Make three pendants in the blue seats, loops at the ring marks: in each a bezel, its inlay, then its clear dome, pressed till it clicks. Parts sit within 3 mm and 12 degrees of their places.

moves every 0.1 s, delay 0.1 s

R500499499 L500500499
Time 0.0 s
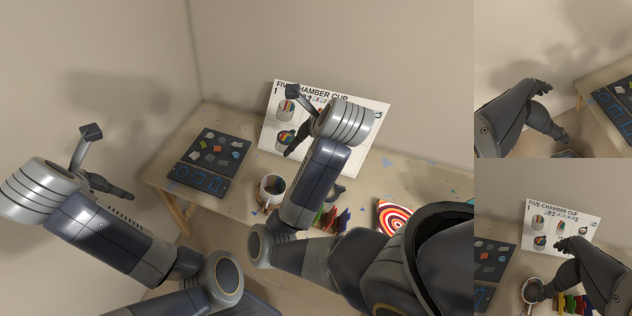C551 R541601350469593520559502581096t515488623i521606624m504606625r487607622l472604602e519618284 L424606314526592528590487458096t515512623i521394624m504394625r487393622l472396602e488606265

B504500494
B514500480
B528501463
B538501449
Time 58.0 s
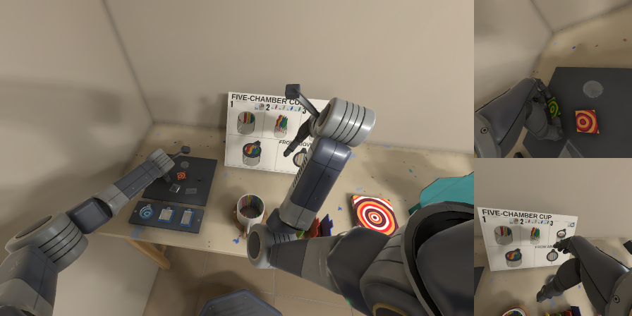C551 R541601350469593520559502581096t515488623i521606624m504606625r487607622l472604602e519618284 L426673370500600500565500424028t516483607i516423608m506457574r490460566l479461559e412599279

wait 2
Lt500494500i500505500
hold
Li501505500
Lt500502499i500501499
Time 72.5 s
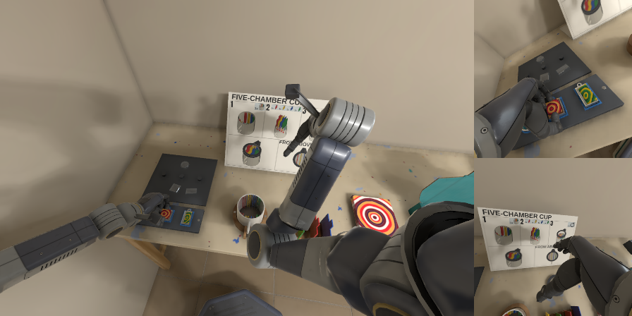C551 R541601350469593520559502581096t515488623i521606624m504606625r487607622l472604602e519618284 L438670327521598498489500401016t517475607i517432608m506457569r490459561l478460555e379584248

Lt500502500m500500503r500500502l500500502
Li500498499m500500504r500501503
Lm500500504
L501499499m500500503r500500502l500500502
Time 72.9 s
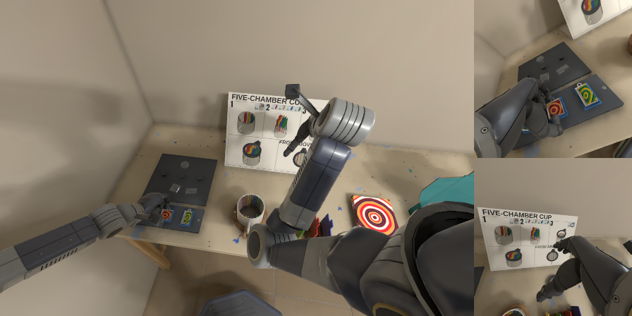C551 R541601350469593520559502581096t515488623i521606624m504606625r487607622l472604602e519618284 L438670327521598498489500401021t517478607i517428608m506457572r490459563l478460557e379584248

Lr500500502
L501496499
L501490499l501501501
L501483499l501501501
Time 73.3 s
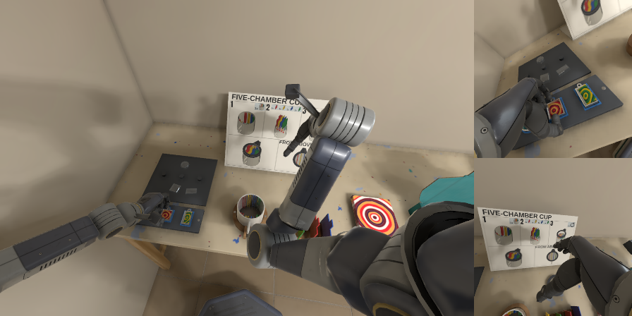C551 R541601350469593520559502581096t515488623i521606624m504606625r487607622l472604602e519618284 L438668326521598498489500401021t517478607i517428607m506457574r490460566l478460559e379583248

L501477500
L501477501501500501500
L502481502503500504500
L504489506508500508500
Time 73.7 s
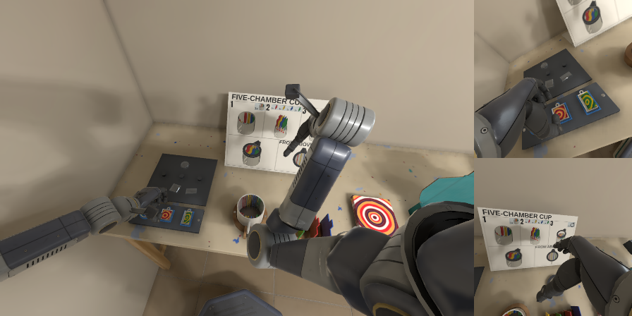C551 R541601350469593520559502581096t515488623i521606624m504606625r487607622l472604602e519618284 L438659327518598500489502401021t517478607i517428607m506457574r490460566l479461559e377579247

L505495511514500513500e513538486
L505498512515499514500e516540488
L504499509511499511500e514529492
L503499505506500506500
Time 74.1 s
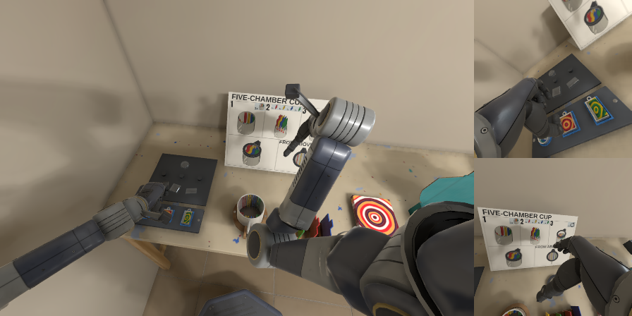C551 R541601350469593520559502581096t515488623i521606624m504606625r487607622l472604602e519618285 L439658333501598518489518402021t517478607i517428607m506457574r490460566l479461559e383593242

hold
hold
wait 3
Lt504498501i500497502m500500501
Lt526484503i499482508m499501515r500501505l500500501
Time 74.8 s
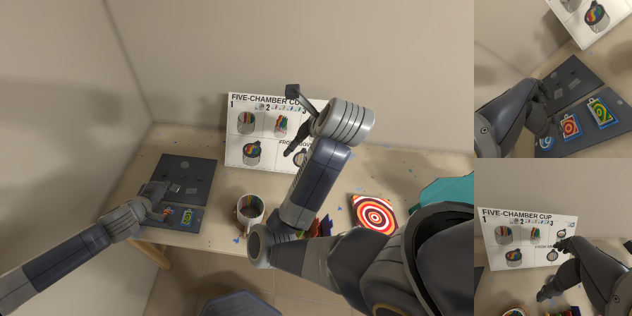C551 R541601350469593520559502581096t515488623i521606624m504606625r487607622l472604602e519618284 L439658333499598520488520403021t517478607i517428608m506457574r490460566l479461559e383595241

Lt544465496i501454505m498472545r498491535l499500516
Lt545448482i504443494m497419544r493449554l492479540
Lt523440469i508454486m499398515r493405532l483436537
Lt496449469i509477488m500422487r495411501l481422512
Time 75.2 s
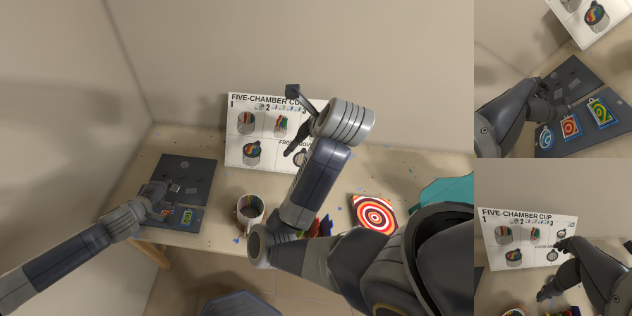C551 R541601350469593520559502581096t515488623i521606624m504606625r487607622l472604602e519618284 L439658333499598520488520403032t567438600i518375611m504407627r486435615l477453590e383595242

Lt490469478i507488490m501466482r498444478l486439486
Lt495489491i502498498m500492494l497478488
Lt499506504i495520516m500521513r500502501l499494494
Lt493522514i491555529m500569515r502548520l502519512
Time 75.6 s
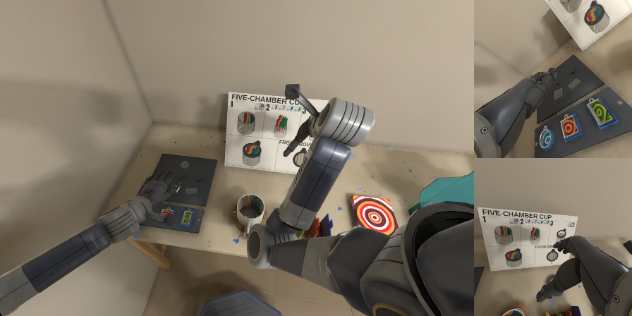C551 R541601350469593520559502581096t515488623i521606624m504606625r487607622l472604602e519618284 L439658333499598520488520403027t562399573i526360601m504353608r482358601l460382590e383595241

Lt480535514i492580522m501597482r506590500l511559509
Lt468544503i497571507m502577454r507588462l517576481
Lt470537496i501542497m502535454r505552451l513556461
Lt480524494i501515497l509521462
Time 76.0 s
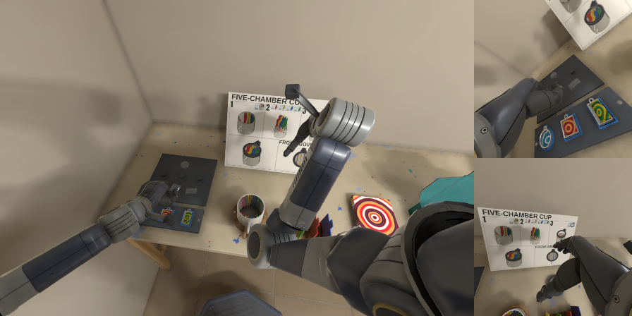C551 R541601350469593520559502581096t515488623i521606624m504606625r487607622l472604602e519618284 L439658333499598520488520403000t543431588i516436628m505450598r488446603l468440599e383595241

Lt490508497i500504499m500501493
Lt496502497i500503499r500500494
L502500498t498502499r500500495l501500498
L506500496502500500500t499502499i500499500m500500499
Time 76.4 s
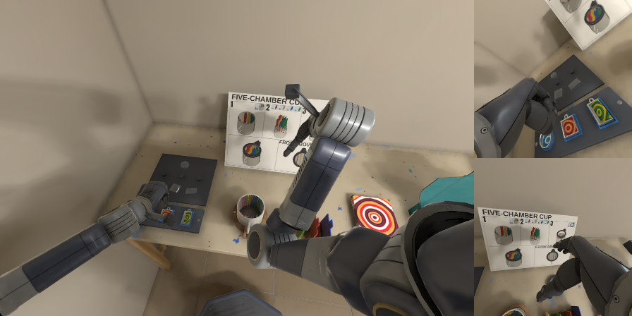C551 R541601350469593520559502581096t515488623i521606624m504606625r487607622l472604602e519618284 L439658333499598520488520403000t522454582i517452625m506457575r490460569l477461561e383595241

L516500491504501500500t499502499i500501500
L528501484507502499500
L537503479509503498500
L541506477510503498500
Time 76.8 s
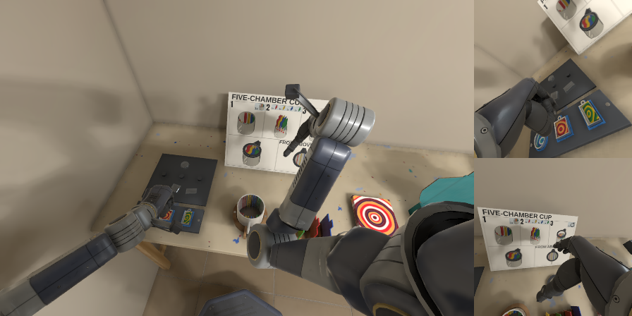C551 R541601350469593520559502581096t515488623i521606624m504606625r487607622l472604602e519618284 L448659329501596528486527405000t521456581i517452625m506457574r490460566l478461560e390605232

L536510481509502499500e527527475
L524513488506501499500e520518485
L511513494e512510491
L503508498501501500500
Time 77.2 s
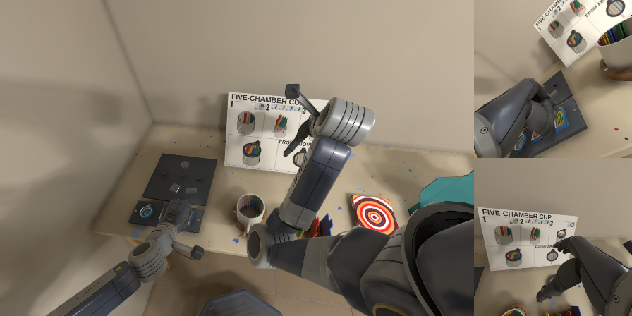C551 R541601351469593520559502581096t515488623i521606624m504606625r487607622l472604602e519618285 L460662323503593538485538409000t521456581i517453624m506457574r490460566l478461560e398613225

L500505499
L500505499
L501504499
L501502499
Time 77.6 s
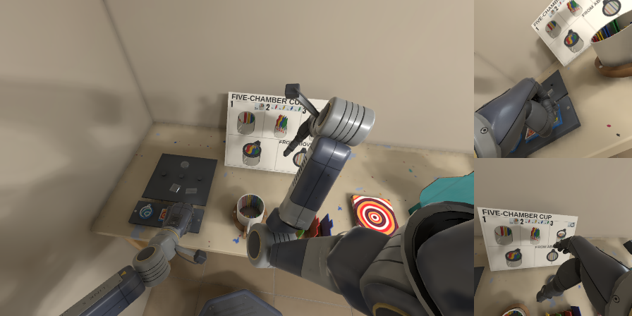C551 R541601351469593520559502581096t515488623i521606624m504606625r487607622l472604602e519618285 L461666322503592538484539409000t521456581i517453624m506457574r490460566l478461560e400615223

hold
L500500499
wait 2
L498499499
L497499499
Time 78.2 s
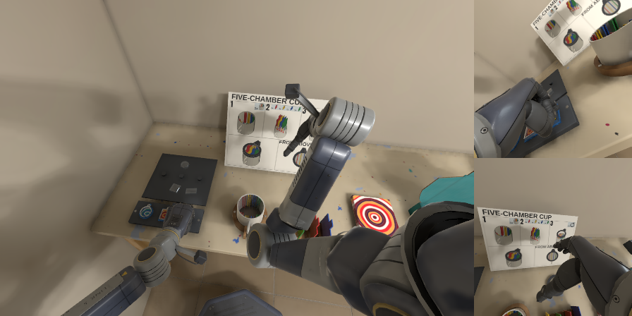C551 R541601351469593520559502581096t515488623i521606624m504606625r487607622l472604602e519618285 L461666322503592538484538409000t521456581i517453624m506457574r490460566l478461560e400615223

L497500500
L497500500
L497500499
L497499499
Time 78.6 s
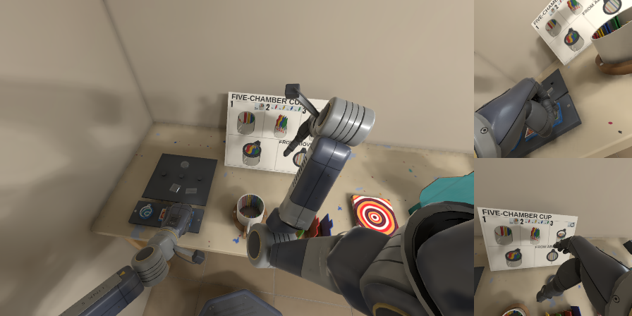C551 R541601351469593520559502581096t515488623i521606624m504606625r487607622l472604602e519618285 L459666322504592538484538409000t521456581i517453624m506457574r490460566l478461560e400614223

L498499499
L498499499
hold
hold
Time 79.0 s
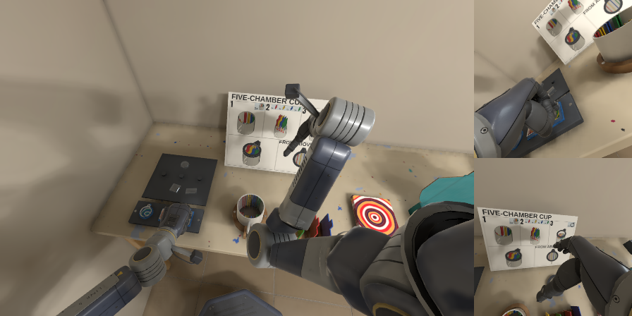C551 R541601351469593520559502581096t515488623i521606624m504606625r487607622l472604602e519618285 L458666322503592538484538409000t521456581i517453624m506457574r490460566l478461560e399613223

L501499499
L501496499
L501488499
L500480500
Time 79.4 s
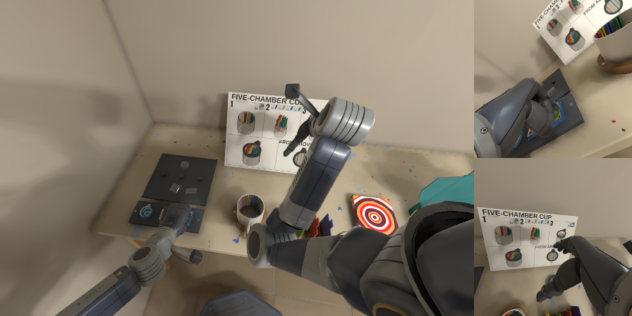C551 R541601351469593520559502581096t515488623i521606624m504606625r487607622l472604602e519618285 L458664322503592538484538409000t521456581i517453624m506457574r490460566l478461560e398613223

L497474504
L493472510499500500500
L487476519499500501500
L483482525499500502500
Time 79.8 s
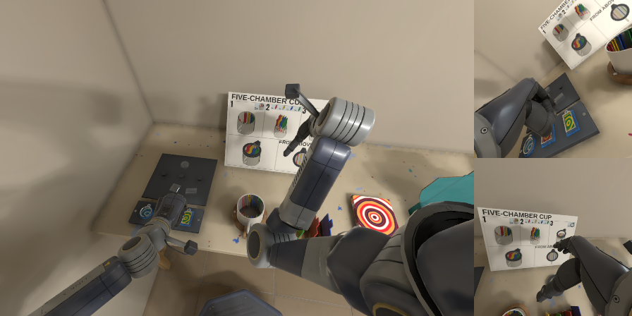C551 R541601351469593520559502581096t515488623i521606624m504606625r487607622l472604602e519618285 L455653327503593537484537409000t521456581i517453624m506457574r490460566l478461560e392608230

L485490522499499502500
L491496514
L496499505
L499499500500500500500
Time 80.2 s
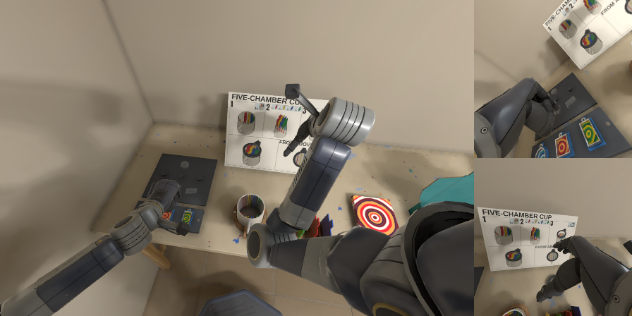C551 R541601350469593520559502581096t515488623i521606624m504606625r487607622l472604602e519618284 L450651334501593536484536408000t521456581i517453624m506457574r490460566l478461560e390604235

hold
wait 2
Lt500500502i500496501m500500501
Lt499502517i499482504m500499512
Lt497519538i500465505m499487534
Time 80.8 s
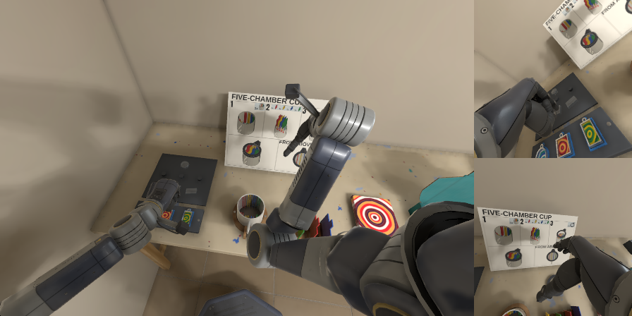C551 R541601351469593520559502581096t515488623i521606624m504606625r487607622l472604602e519618285 L450651334501593536484536408000t521456581i517452625m506457574r490460566l478461560e389604236

Lt495546541i503455502m499458547
Lt496550526i505462498m500446538l501500500
Lt498537506i506472495m502451517
Lt499518497m502472502
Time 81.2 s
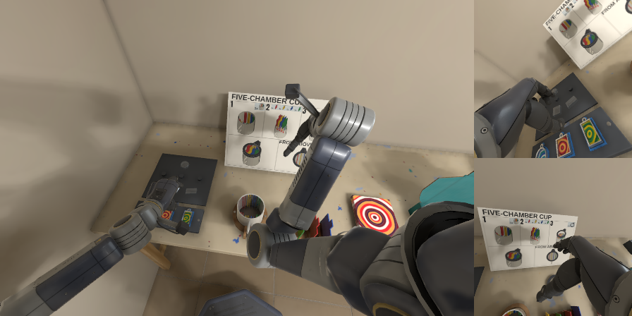C551 R541601351469593520559502581096t515488623i521606624m504606625r487607622l472604602e519618285 L450651334501593536484536408077t516500626i520405627m505412626r490460566l478461560e389604236

hold
Lm500496499
L501499500t500489501i501508501m500509500
L501499503t500489501i500512500m500512500
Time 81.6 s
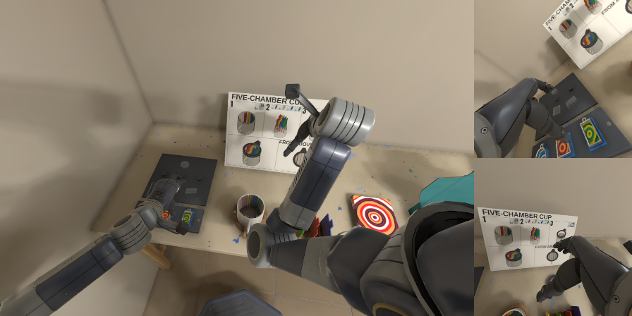C551 R541601351469593520559502581096t515488623i521606624m504606625r487607622l472604602e519618285 L450651334501593536484536408096t515512623i523396625m507394625r490460566l479461560e389604236

L499500510498500500500t500487501i500510500m500512500
L498500520495500500500t500489500m500512500
L497500529493499500500t500488500i500507499m500512500e495480543
L497499535493499500500t500489500i500511500m500512500e498476549
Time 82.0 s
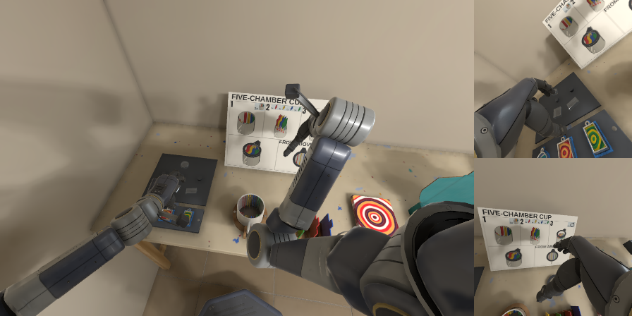C551 R541601351469593520559502581096t515488623i521606624m504606625r487607622l472604602e519618285 L450651339501595533484532407074t515497625i523408626m506408625r490460566l479461560e389602243

L497498538492499500500t500489500i500511500m500512500
L497498538492499500500t500492500i500511500m500505500
L497498538492499500500t500498500i500504500m500505500
L496498538492499500500t500498500i500504500
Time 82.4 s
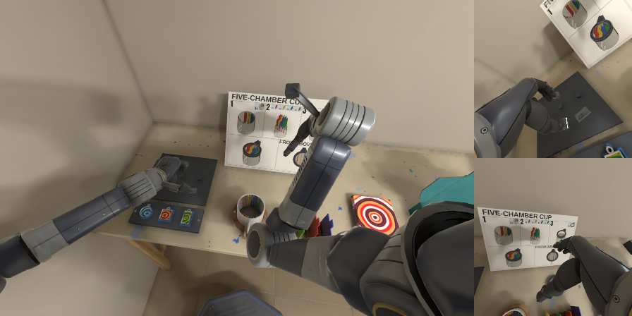C551 R541601350469593520559502581096t515488623i521606624m504606625r487607622l472604602e519618285 L448651356501598519485519403046t515483625i523422626m506422625r490460566l479461560e391587268

L496500538492498501500r500500499l500500499e519474539
L497504538492498501500t500496499i500503499m500503499r500500497l500500498e526479538
L498511536493499500500t500499500i500501500m500501500r500499500l500500499e531489534
L497521532494499500500r500500501
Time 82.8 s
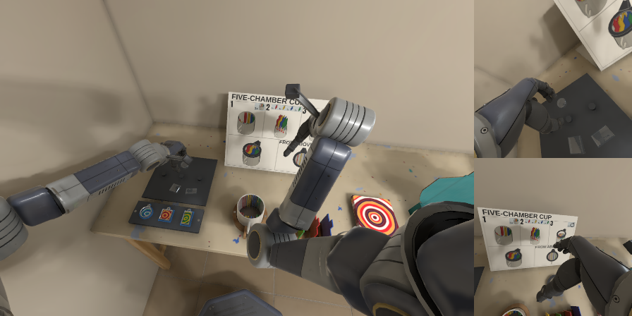C551 R541601350469593520559502581096t515488623i521606624m504606625r487607622l472604602e519618284 L446653373500600506487506401040t515481624i523426625m506426625r490460565l479461559e401579284

L497526523496499500500l500500501
L498524512498499500500
L498516504
L499507499500500500500
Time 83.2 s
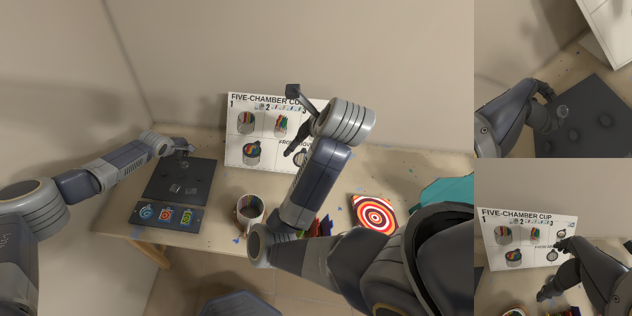C552 R541601350469593520559502581096t515488623i521606624m504606625r487607622l472604602e519618284 L446661382500600500488500401041t515482625i523425626m506425625r490460566l478461559e410582289

L499501498
hold
hold
hold
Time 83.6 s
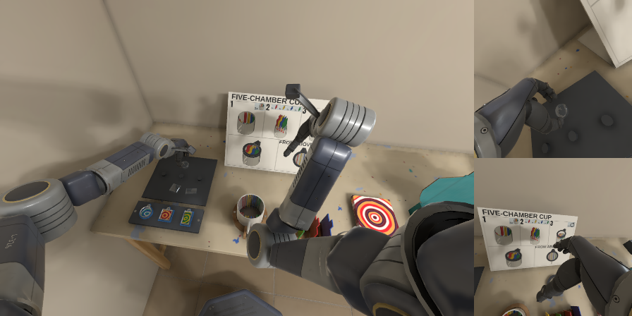C551 R541601350469593520559502581096t515488623i521606624m504606625r487607622l472604602e519618284 L445663382500600500488500401041t515482625i523425626m506425625r490460566l478461559e412584289

L501503498
L501507497
L501510498
L500511498
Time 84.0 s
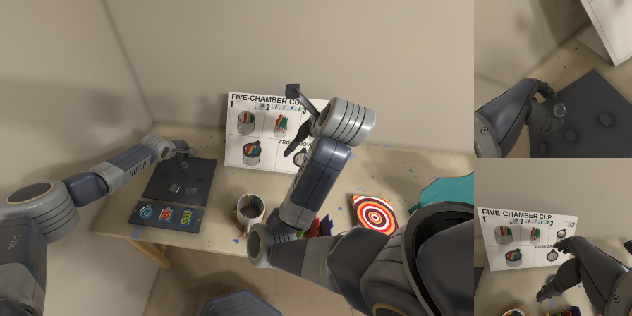C551 R541601350469593520559502581096t515488623i521606624m504606625r487607622l472604602e519618284 L445667382500600500488500401041t515482625i523425626m506425625r490460566l478461559e413585289

L500508499
L500505499
L501502498
L500500498
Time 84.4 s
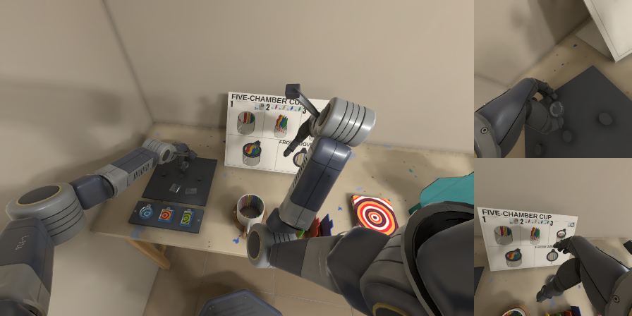C551 R541601350469593520559502581096t515488623i521606624m504606625r487607622l472604602e519618284 L445669382500600500488500401041t515482625i523425626m506425625r490460566l478461559e415587289

hold
L500499499
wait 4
L500499498
hold
hold
L500499498
hold
hold
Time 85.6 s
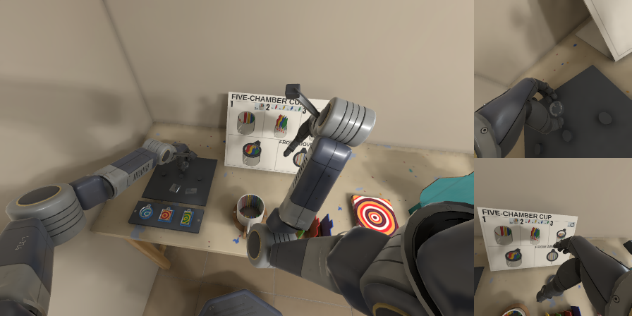C551 R541601350469593520559502581096t515488623i521606624m504606625r487607622l472604602e519618284 L445670382500600500488500401041t515482625i523425626m506425625r490460566l478461559e414587289

Lt500494500i500505500m500505500
hold
Lt500494500i500506500m500505500
Lt500495500i500506500m500505500
Lt499500500i500506500m500506500
